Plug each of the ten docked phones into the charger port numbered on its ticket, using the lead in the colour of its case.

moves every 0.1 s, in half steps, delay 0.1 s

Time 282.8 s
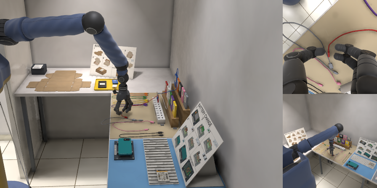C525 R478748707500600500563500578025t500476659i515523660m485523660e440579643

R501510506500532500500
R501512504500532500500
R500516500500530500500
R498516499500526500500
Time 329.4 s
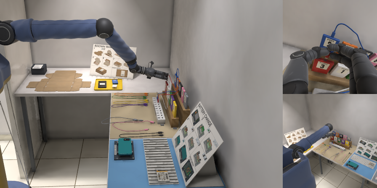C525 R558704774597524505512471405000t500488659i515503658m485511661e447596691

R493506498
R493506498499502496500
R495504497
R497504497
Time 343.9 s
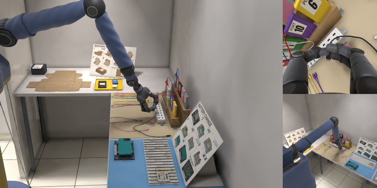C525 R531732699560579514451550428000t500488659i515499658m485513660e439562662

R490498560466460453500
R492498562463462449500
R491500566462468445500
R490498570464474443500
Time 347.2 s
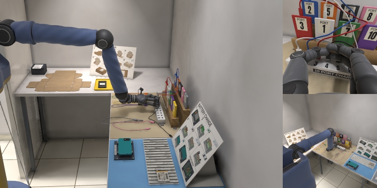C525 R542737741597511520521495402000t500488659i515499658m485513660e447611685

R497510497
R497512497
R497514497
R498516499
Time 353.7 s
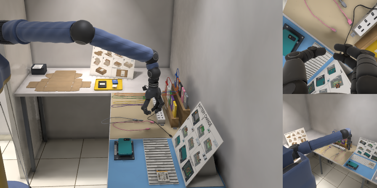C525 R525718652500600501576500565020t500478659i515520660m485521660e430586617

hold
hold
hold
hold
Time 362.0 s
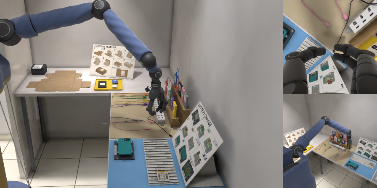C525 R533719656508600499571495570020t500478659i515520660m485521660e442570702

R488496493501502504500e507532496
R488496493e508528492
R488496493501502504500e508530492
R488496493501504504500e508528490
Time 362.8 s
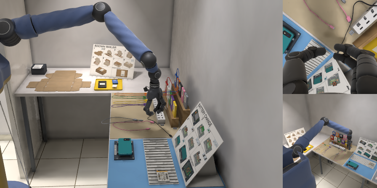C525 R529719654504600500574498567020t500478659i515520660m485521660e442575706

R490496494500502502500e506522490
R490496494500502502500e507526488
R493494496e507522486
R493494496500502502500e507522486
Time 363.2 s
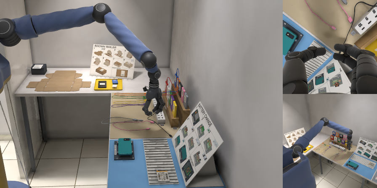C525 R527719653501600500575499566020t500478659i515520660m485521660e443577707

R493496496
R493496498
hold
R495496497
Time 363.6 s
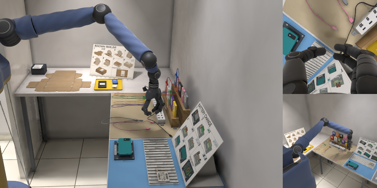C525 R526718652501600500576500565020t500478659i515520660m485521660e443578707

R495496497500500502500
hold
hold
R498498499
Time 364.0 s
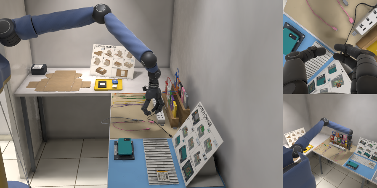C525 R526718652500600500576500565020t500478659i515520660m485521660e443578707

hold
hold
R497498497
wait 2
R498496499
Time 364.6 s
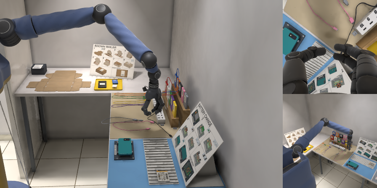C525 R526718651500600500576500565020t500478659i515520660m485521660e443578706

hold
B500500496
B500500483
B500500469
B500500464
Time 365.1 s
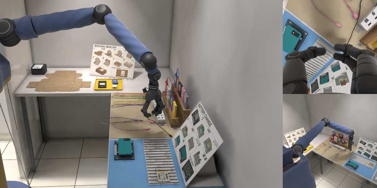C525 R525718642500600499578501563020t500478659i515520660m485521660e444578702

B500500470
B500500484
hold
hold
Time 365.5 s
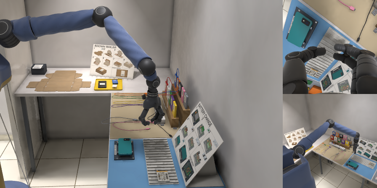C525 R523718622500600500582500557020t500478659i515520660m485521660e446578686

hold
hold
hold
hold
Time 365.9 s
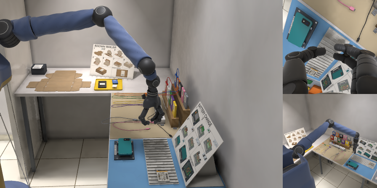C525 R523718622500600500582500557020t500478659i515520660m485521660e446578686

hold
R498496500
R500498502
R502500501500498498500
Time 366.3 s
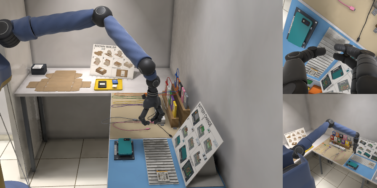C525 R523718622500600500582500557020t500478659i515520660m485521660e446578686

R504502501e503510479
R506502501e501508479
R506502501500500498500e503510477
R509504502499498496500e503512479
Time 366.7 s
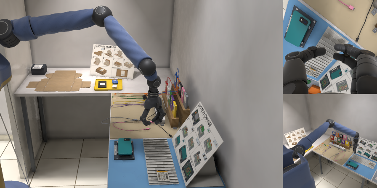C525 R525719623500600499582500558020t500478659i515520660m485521660e446577685

R511504503499498496500e503512479
R511506503499498496500e503510477
R514506505499498496500e502510475
R514506505499498496500e502510475
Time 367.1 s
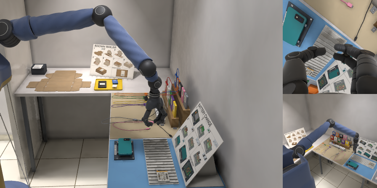C525 R528721624503600499581498559020t500478659i515520660m485521660e446576682

R515506504497498497500e503512477
R516508506497498497500e502510475
R516508508499498496500e502512473
R516506508499498494500e504514472
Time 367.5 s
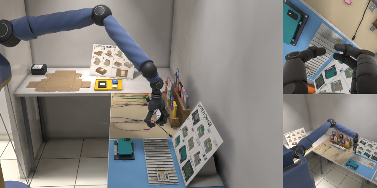C525 R532723625505600498580497560020t500478659i515520660m485521660e446575679

R516508506e502514473
R516506508497498497500e503514470
R517506510497498497500e504516472
R517506512e502518475
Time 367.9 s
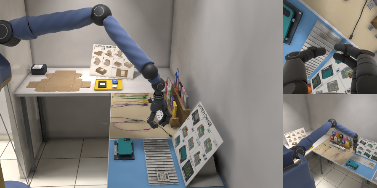C525 R536726627507600497579496561020t500478659i515520660m485521660e446574675

R515508513499500496500e502518475
R515506513499500496500e502518475
R513504513e502518473
R513504513498500499500e502520473
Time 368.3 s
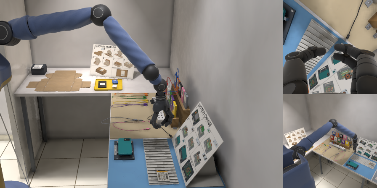C525 R540728630509600496579495562020t500478659i515520660m485521660e446574671

R512504514e502520473
R510504516e503522477
R510504516500500498500e503524479
R508504517e502524475
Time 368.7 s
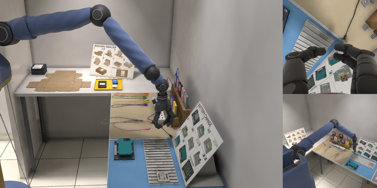C525 R543730634509599495579495562020t500478659i515520660m485521660e445573667

R506502517e502524475
R506500517500502500500e504528481
R504502517e506532482
R500502518500502502500e504530483
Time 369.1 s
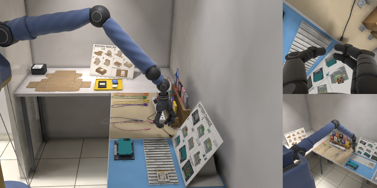C525 R545731637510599495579495561020t500478659i515520660m485521660e445574662

R500500518500502502500e506532482
R500500518500502502500e504532485
R498500519500502502500e505532486
R496498519501502504500e505534488
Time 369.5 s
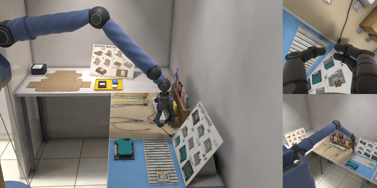C525 R546732642508600496580496560020t500478659i515520660m485521660e445575659

R496498517e507536488
R496500517503502503500e506536490
R496498517e506534492
R494498516501502504500e504534493
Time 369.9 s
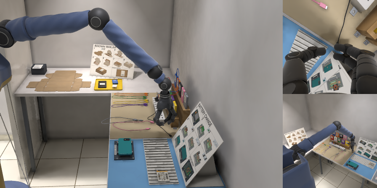C525 R545732645505600497581498559020t500478659i515520660m485521660e445576655

R494496516e505532495
R496496515503502503500e504530499
R495496514e508534500
R495496512500500502500e506532499
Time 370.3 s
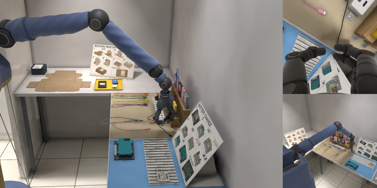C525 R544732649503600498582499558020t500478659i515520660m485521660e445577653

R492496510500500502500
R494496510502500501500
R496496507502502501500
R496496507
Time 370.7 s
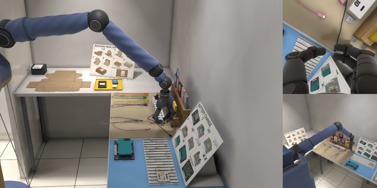C525 R544732652501600499582499558020t500478659i515520660m485521660e444578652

R495496505500500502500e507532502
R495496503
hold
hold
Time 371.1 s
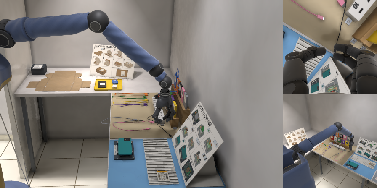C525 R543732653500600500582500557020t500478659i515520660m485521660e444578651

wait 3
R498496499
hold
hold
R500500500
R518518500
R537540501
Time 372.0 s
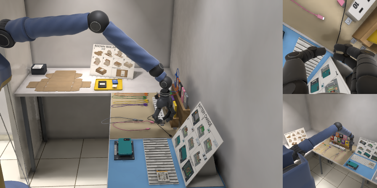C525 R544733653500600500582500557020t500478659i515520660m485521660e445579651

R544560504
R538564503502502500500
R519538502
R504508501500500498500
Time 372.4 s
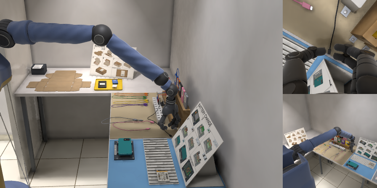C525 R552745653499600500582501557020t500478659i515520660m485521660e448598657

hold
R494492499
R495498497500502498500t500503500i500497500m500497500
R498520492500510498500t500502499i500498499m500498499
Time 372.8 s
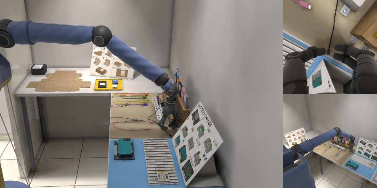C525 R553746654500600500582500557020t500478659i515520660m485521660e448600658

R501538487500518498500t500503500i500498500m500497500
R500536492500514498500t500502499i500498499m500498499
R496520499t500501500i500499500m500499500
R494510499t500501499i500498499m500498499
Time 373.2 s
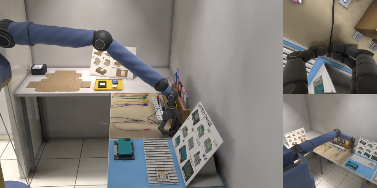C525 R554754652500600500587500549014t500481658i515518659m485518660e448606659

R492506502t500499500i500501500m500501500
R494502501t500500501i500500501m500500501
hold
R494496501
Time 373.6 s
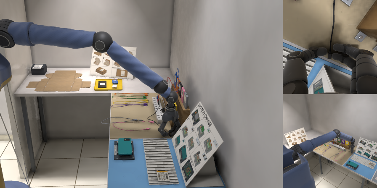C525 R554756652500600500587500549014t500481658i515518659m485518660e448609660

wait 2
Rt500505500i500495500m500495500
R495496503
Ri500495500m500495500
Rt500499500i500495500m500499500
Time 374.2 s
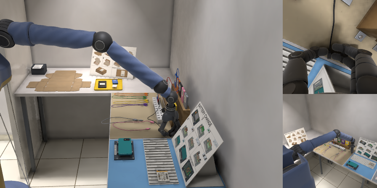C525 R554755651501600500587500549007t500485658i515514660m485514660e448609660

Ri500495500
Ri500495500m500501500
Rt500502499i500500499m500498499
Rt500505498i500499498m500496498
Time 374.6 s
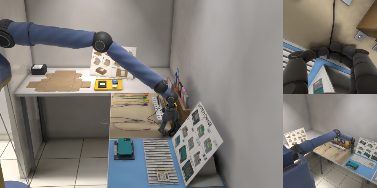C525 R554756651501600500587500549004t500484658i515509660m485513660e448609660

Rt500507497i500498498m500494498
Rt500504498i500498499m500496499
Rt500501500i500500501m500497500
Rt500502500i500500501m500497499
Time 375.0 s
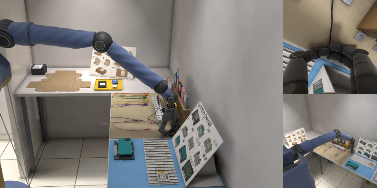C525 R554756651501600500587500549000t500488657i515508658m485512659e448609660

R494496501i500499500m500496499
Rt500503499i500498499
Rt500504498m500495498
Ri500498499
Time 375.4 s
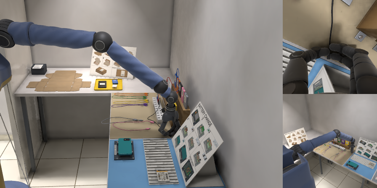C525 R554756651501600500587500549000t500488657i515507659m485512660e448609660

Ri500497499m500494498
R494494501
hold
hold
hold
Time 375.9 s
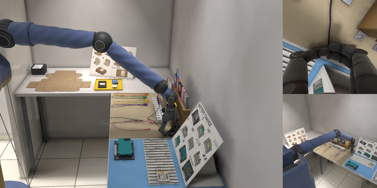C525 R554756651501600500587500549000t500488657i515506659m485512660e448609660

Ri500499499
Rt500500499i500504500m500499499
Rt500493501i500511501m500506500
Rt500490502i500513501m500509500
Rt500490502m500509500
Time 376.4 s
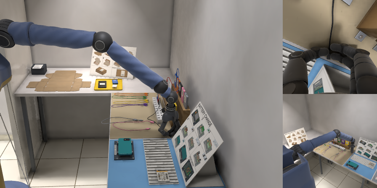C525 R554756651501600500587500549007t500484658i515512659m485514659e448609660

R495494503i500507501m500507501
Ri500503500m500502500
hold
Rm500499500
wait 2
